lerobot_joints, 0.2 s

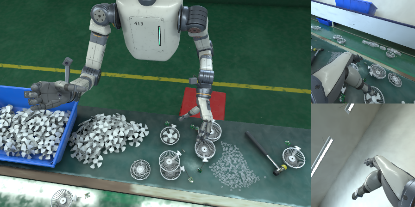R joints 32 16 -6 105 3 11 104, 517 -143 546, 34 75 57, 49 -66 57, 96, tips 15 -12 123, 21 106 124, 4 106 125, -13 107 122, -28 104 102. L joints -24 13 13 138 19 -55 59, 401 206 148, 53 -54 -65, -74 -67 -6, 96, tips 15 12 123, 21 -106 124, 4 -106 125, -13 -107 122, -28 -104 102. Torso joints 561. Camera 797 164 1006, -50 -12 -86, -14 99 -5
{"right_j1.pos": 31.8, "right_j2.pos": 15.9, "right_j3.pos": -6.1, "right_j4.pos": 104.5, "right_j5.pos": 3.1, "right_j6.pos": 10.6, "right_j7.pos": 104.0, "right_grip.pos": 100, "right_thumb_x.pos": 15.0, "right_thumb_y.pos": -12.0, "right_thumb_z.pos": 123.1, "right_index_x.pos": 21.1, "right_index_y.pos": 105.6, "right_index_z.pos": 124.2, "right_middle_x.pos": 4.0, "right_middle_y.pos": 106.3, "right_middle_z.pos": 125.3, "right_ring_x.pos": -12.5, "right_ring_y.pos": 106.7, "right_ring_z.pos": 121.6, "right_little_x.pos": -28.1, "right_little_y.pos": 104.4, "right_little_z.pos": 102.2, "left_j1.pos": -24.0, "left_j2.pos": 13.0, "left_j3.pos": 12.6, "left_j4.pos": 138.2, "left_j5.pos": 19.0, "left_j6.pos": -54.7, "left_j7.pos": 59.5, "left_grip.pos": 100, "left_thumb_x.pos": 15.0, "left_thumb_y.pos": 12.0, "left_thumb_z.pos": 123.1, "left_index_x.pos": 21.1, "left_index_y.pos": -105.6, "left_index_z.pos": 124.2, "left_middle_x.pos": 4.0, "left_middle_y.pos": -106.2, "left_middle_z.pos": 125.3, "left_ring_x.pos": -12.6, "left_ring_y.pos": -106.9, "left_ring_z.pos": 121.5, "left_little_x.pos": -28.2, "left_little_y.pos": -104.4, "left_little_z.pos": 102.2, "t1.pos": 560.9}

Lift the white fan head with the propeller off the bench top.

{"right_j1.pos": 33.5, "right_j2.pos": 14.5, "right_j3.pos": -5.5, "right_j4.pos": 99.0, "right_j5.pos": 2.5, "right_j6.pos": 22.8, "right_j7.pos": 103.1, "right_grip.pos": 100, "right_thumb_x.pos": 14.9, "right_thumb_y.pos": -12.0, "right_thumb_z.pos": 123.1, "right_index_x.pos": 21.1, "right_index_y.pos": 105.6, "right_index_z.pos": 124.2, "right_middle_x.pos": 3.9, "right_middle_y.pos": 106.3, "right_middle_z.pos": 125.3, "right_ring_x.pos": -12.6, "right_ring_y.pos": 106.7, "right_ring_z.pos": 121.6, "right_little_x.pos": -28.2, "right_little_y.pos": 104.3, "right_little_z.pos": 102.2, "left_j1.pos": -25.5, "left_j2.pos": 12.9, "left_j3.pos": 5.2, "left_j4.pos": 138.9, "left_j5.pos": 10.5, "left_j6.pos": -54.9, "left_j7.pos": 60.8, "left_grip.pos": 100, "left_thumb_x.pos": 15.0, "left_thumb_y.pos": 12.0, "left_thumb_z.pos": 123.1, "left_index_x.pos": 21.1, "left_index_y.pos": -105.6, "left_index_z.pos": 124.2, "left_middle_x.pos": 4.0, "left_middle_y.pos": -106.2, "left_middle_z.pos": 125.3, "left_ring_x.pos": -12.6, "left_ring_y.pos": -106.9, "left_ring_z.pos": 121.5, "left_little_x.pos": -28.2, "left_little_y.pos": -104.4, "left_little_z.pos": 102.2, "t1.pos": 559.9}
